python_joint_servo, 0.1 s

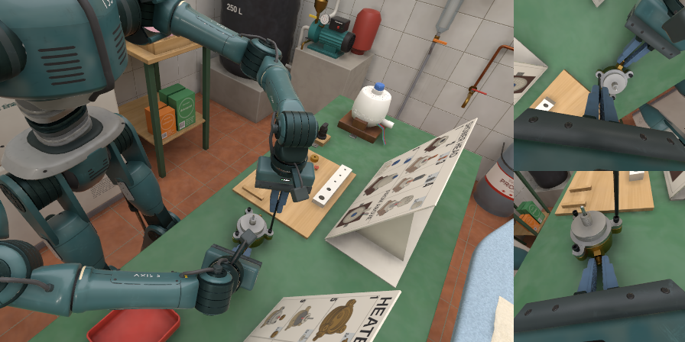R joints 48 23 -67 63 -71 59 -83, 495 -10 18, -11 79 -60, 99 13 0, 11. L joints 74 16 -77 73 -107 94 -10, 529 58 138, 0 0 -100, -91 -41 0, 4. Torso joints 455. Base. Camera 640 -383 652, -26 68 -68, 88 46 12
right.servo_j([0.846, 0.400, -1.165, 1.099, -1.244, 1.036, -1.451])
right.gripper.move(0.011)
left.servo_j([1.297, 0.272, -1.344, 1.277, -1.865, 1.639, -0.180])
left.gripper.move(0.004)
torso.move(0.455)
base.move(0.000, 0.000, 0.000)

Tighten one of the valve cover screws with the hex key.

right.gripper.move(0.000)
left.servo_j([1.272, 0.267, -1.307, 1.277, -1.896, 1.657, 0.344])
left.gripper.move(0.000)
